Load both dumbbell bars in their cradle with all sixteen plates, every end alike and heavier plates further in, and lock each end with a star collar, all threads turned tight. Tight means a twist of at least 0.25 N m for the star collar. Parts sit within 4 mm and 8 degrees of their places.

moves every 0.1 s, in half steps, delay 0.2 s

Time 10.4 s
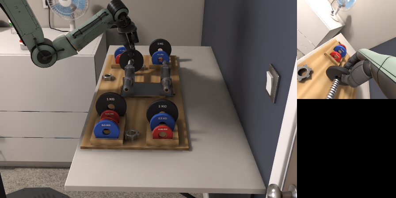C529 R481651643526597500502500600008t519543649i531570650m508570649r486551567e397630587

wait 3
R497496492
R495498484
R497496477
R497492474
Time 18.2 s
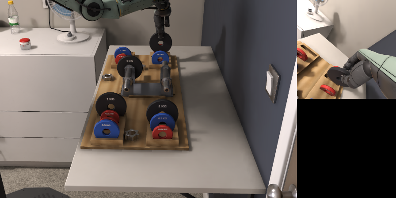C529 R517642688509600500502500600008t520541648i530568650m508568650r486549571e441592616

R506458418
R506480418t502526490r500502499
R506508418
R506530421
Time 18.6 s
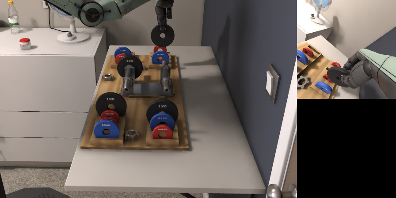C529 R518629672509600501502499600008t520541648i530568650m508568650r486550568e442596608

R504550425
R504562431
R502560442
R502550455
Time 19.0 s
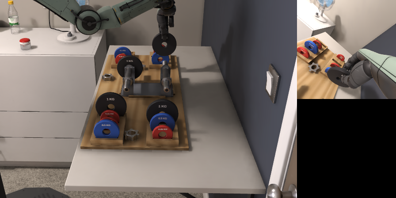C529 R520637654509600500502499600008t519541648i530568650m508568650r486552568e440601599

R500532472
R499514483
R498502491
R498496494
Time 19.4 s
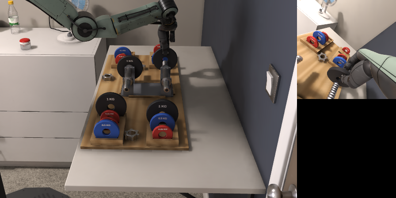C529 R521650644508600500502499600008t519541648i530568650m508568650r486552568e438605594

hold
hold
hold
R498496497
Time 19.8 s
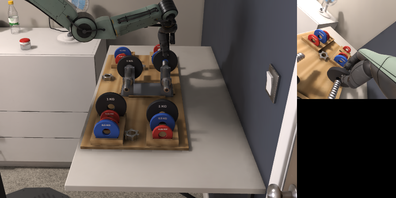C529 R521651643508600500502500600008t519541648i530568650m508568650r486552568e438606593

R498498494
R497498490
R498494484
R497492477
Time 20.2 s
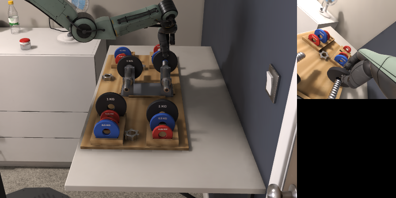C529 R521652642508600500502500600008t519541648i530568650m508568650r486552568e437606593

R497492474
R498496471t501525490i498486494
R499496476
hold
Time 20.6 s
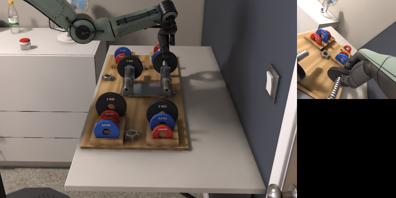C529 R520651638509600500502499600008t519541648i530569650m508568650r486552568e437607591

R499498498
hold
hold
R499498486
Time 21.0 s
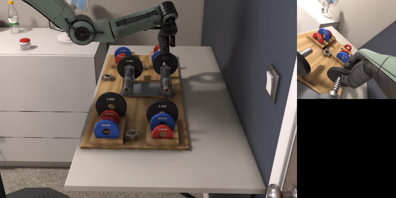C529 R521651635509600500502499600008t519541648i531568650m508568650r486552568e437607589

R498498471
R498498456
R497498448
R498498456
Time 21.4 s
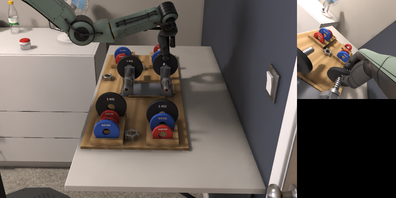C529 R520651632509600500502500600008t519541648i531568650m508568650r486552568e436608588

R499498470
R500500487
hold
hold
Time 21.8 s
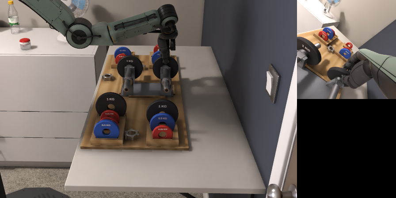C529 R520651623509600501502499600008t519541648i531568650m508568650r486552568e436609584

Rt501513496i499493498m500493497
Rt501500500i500499500m500499500
R499498498t500499500i500501500m500501500
R499498498
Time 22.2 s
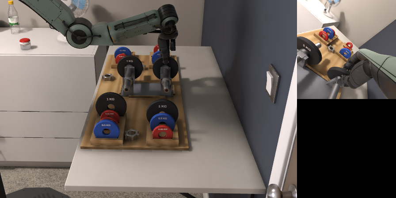C529 R520651623509600500502499600008t519541648i531568650m508569650r486552568e436609584

R499498498t500500499i500501499m500501499
R500494500t500499500
R500484500t500495500i500505500m500505500r500500501
R500472500t500492501i500510500m500510500r500498505
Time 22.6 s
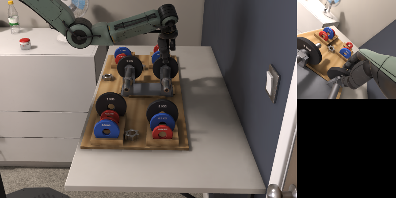C529 R520651623509600500502500600013t519539648i531571650m508571650r486552568e436609584

R500462497i500510500m500510500r500499506
R498456491i500506500m500506500r500499506
R495456471499500496500t500499500i500501500m500501500r500499506
R493462447500500490500r500498505
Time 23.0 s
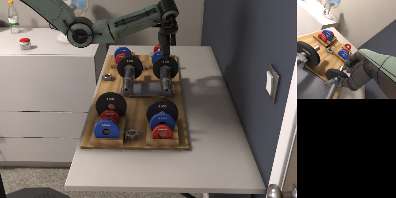C529 R520644622509600500502500600030t519532649i531581650m508581650r486551573e437608584

R489470422500500487500r500498504
R488478405499500486500
R490488398500500484500
R492494397499500483500
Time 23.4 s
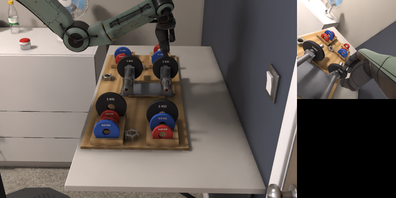C529 R519636609517598500502500600030t519532649i531581650m508581650r486549579e434610579

R490500398498500484500
R489502396498500484500
R489506396499500483500
R489508396500500484500
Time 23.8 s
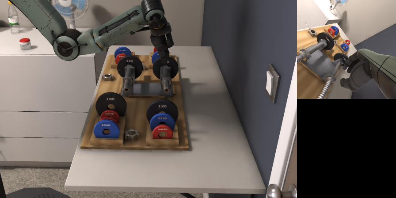C529 R517635585530595500502500600030t519532649i531581650m508581650r486548579e428615568

R491512395499500486500
R492514397498500484500
R490518398499500483500
R489520399499500483500
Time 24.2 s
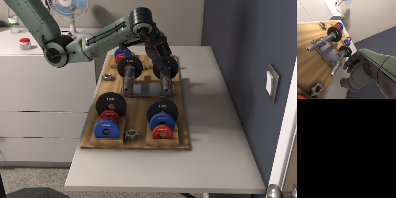C529 R515636565541591500502499600030t519532649i531581650m508581650r486548579e422617559

R490524401498500484500
R491528405497502487500
R494532425500502490500
R497536448499500493500
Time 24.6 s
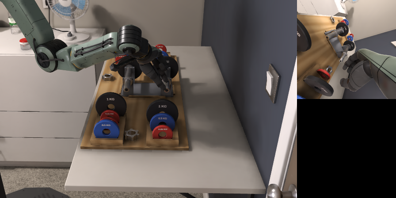C529 R514641542553585500501499600030t519532649i531581650m508581650r486548579e417618550

R499542473498500497500
R499544493
R498538501
R498528501
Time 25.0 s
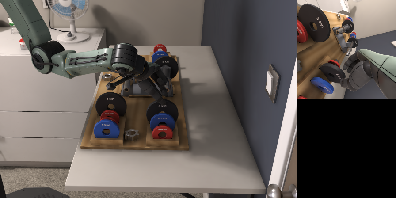C529 R513650529557582500501499600030t519532649i531581650m508581650r486548579e414618545

R500514500
R500504500
hold
hold
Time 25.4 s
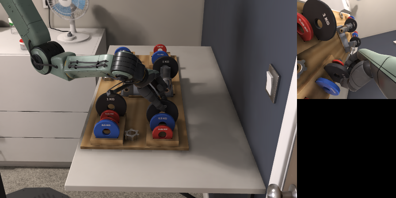C529 R513655529557582499502500600030t519532649i531581650m508581650r486548579e413619546

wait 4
R501500502t500503500i500497500m500497500
Rt500505500i500496500m500495500
R500500500i500496500m500495500
Rt500504500i500496500m500495500
Rt500504500i500496500m500495500
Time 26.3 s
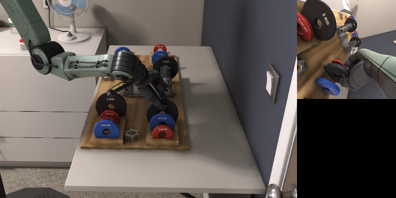C529 R513655530557582499502500600025t519534649i531578650m508578650r486548579e413619546

Rt500504500i500495500m500495500
Rt500504500i500495500m500495500
Rt500504500i500495500m500495500
Rt500499500i500495500m500500499
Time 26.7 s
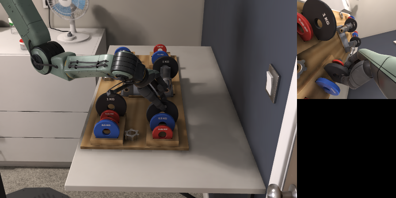C529 R513655529557582499502500600016t520538649i531574650m508573650r486548579e413619546

Rt500506498i499498499m500497498
Rt501517494i498494497m500492496r500501497
Rt503527490i497490495m499488495r500500496
R500492500t503527489i498488495m499487494
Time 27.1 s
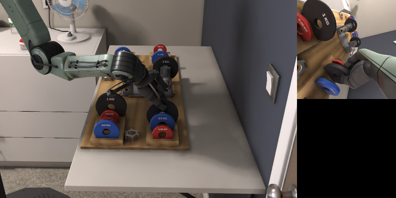C529 R513655530557582499502500600011t520539649i531569650m508570650r486548579e413619546

R500480500t503526490r500500497
R498462501r500500497
R496442501r500500497
R479428509r500501497
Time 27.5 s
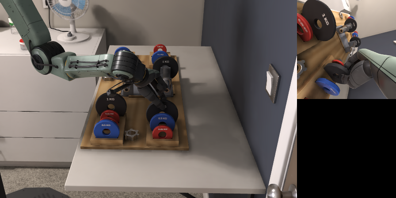C529 R513655530557582499502500600008t520542648i531570649m508569649r486549575e414619546

R461428521r500501497
R449442535
R442462549r500501497
R437484563
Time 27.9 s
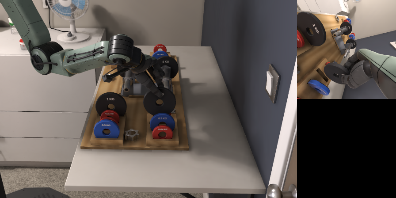C529 R509641532557582499502500600008t520542648i531570649m508569649r486550571e412620547

R433506574
R434522578r500501499
R435534579
R439538574
